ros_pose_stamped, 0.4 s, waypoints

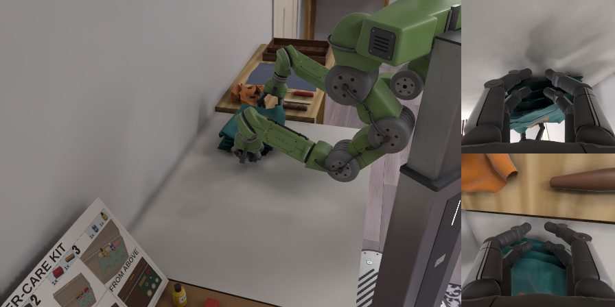R 648 26 47, 24 19 -95, -74 -59 -31, 20, tips 18 -18 146, 18 18 146, -18 18 146, -18 -18 146. L 460 266 36, 47 -26 -84, 73 65 20, 20, tips 18 18 147, 18 -18 146, -18 -21 148, -18 18 147. Base. Camera -579 984 916, 70 -43 -57, -56 -83 -5
right_pose: {position: {x: 0.6476, y: 0.0264, z: 0.0471}, orientation: {x: -0.890, y: 0.428, z: -0.068, w: 0.142}}
right_gripper: {position: 0.0203}
right_thumb: {thumb_x: 0.0181, thumb_y: -0.0183, thumb_z: 0.1463}
right_index: {index_x: 0.0184, index_y: 0.0180, index_z: 0.1465}
right_middle: {middle_x: -0.0184, middle_y: 0.0182, middle_z: 0.1458}
right_ring: {ring_x: -0.0184, ring_y: -0.0181, ring_z: 0.1465}
left_pose: {position: {x: 0.4599, y: 0.2658, z: 0.0355}, orientation: {x: 0.420, y: 0.863, z: -0.018, w: 0.279}}
left_gripper: {position: 0.0198}
left_thumb: {thumb_x: 0.0184, thumb_y: 0.0180, thumb_z: 0.1466}
left_index: {index_x: 0.0184, index_y: -0.0178, index_z: 0.1463}
left_middle: {middle_x: -0.0184, middle_y: -0.0206, middle_z: 0.1481}
left_ring: {ring_x: -0.0184, ring_y: 0.0179, ring_z: 0.1468}
base: {forward: 0.0000, left: 0.0000, turn_left: 0.000}

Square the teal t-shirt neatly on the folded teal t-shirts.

right_pose: {position: {x: 0.6476, y: 0.0262, z: 0.0471}, orientation: {x: -0.888, y: 0.432, z: -0.070, w: 0.140}}
right_gripper: {position: 0.0205}
right_thumb: {thumb_x: 0.0181, thumb_y: -0.0184, thumb_z: 0.1462}
right_index: {index_x: 0.0184, index_y: 0.0183, index_z: 0.1466}
right_middle: {middle_x: -0.0184, middle_y: 0.0196, middle_z: 0.1471}
right_ring: {ring_x: -0.0184, ring_y: -0.0188, ring_z: 0.1466}
left_pose: {position: {x: 0.4607, y: 0.2651, z: 0.0358}, orientation: {x: 0.420, y: 0.864, z: -0.016, w: 0.278}}
left_gripper: {position: 0.0196}
left_thumb: {thumb_x: 0.0184, thumb_y: 0.0181, thumb_z: 0.1466}
left_index: {index_x: 0.0184, index_y: -0.0180, index_z: 0.1461}
left_middle: {middle_x: -0.0184, middle_y: -0.0181, middle_z: 0.1463}
left_ring: {ring_x: -0.0184, ring_y: 0.0180, ring_z: 0.1469}
base: {forward: -0.0001, left: 0.0000, turn_left: 0.001}
